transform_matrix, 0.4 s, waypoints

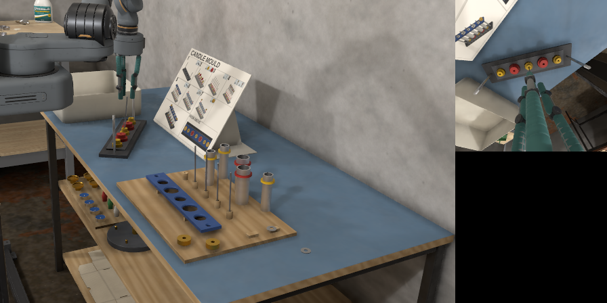R 430 321 158, -4 3 -100, -3 -100 -3, 30. Base. Camera -215 -1425 693, 48 80 -37, 87 -50 5
matrix: 0.999 -0.034 -0.036 0.430 -0.033 -0.999 0.031 0.321 -0.037 -0.030 -0.999 0.158; gripper: 0.030
base: 0.000 0.000 0.000

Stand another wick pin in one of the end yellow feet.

matrix: 0.999 -0.034 -0.037 0.433 -0.033 -0.999 0.029 0.270 -0.038 -0.028 -0.999 0.180
